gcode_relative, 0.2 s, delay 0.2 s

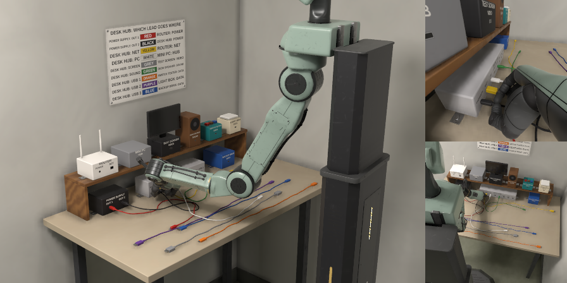R 714 -40 801, 55 -10 -83, -16 -99 2, 0, tips 22 47 129, 25 65 131, 8 54 77, -14 52 68. Base. Camera -765 1601 1760, 56 -76 -32, -80 -59 0

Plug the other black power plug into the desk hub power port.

G91 G1 X-3.6 Y0.1 Z0.7
M100 (thumb) -1.0 -9.4 2.5
M100 (index) -1.8 11.1 2.7
M100 (middle) -1.0 0.3 7.6
M100 (ring) 0.0 -0.8 7.0
M100 (base) 0.4 0.0 0.0
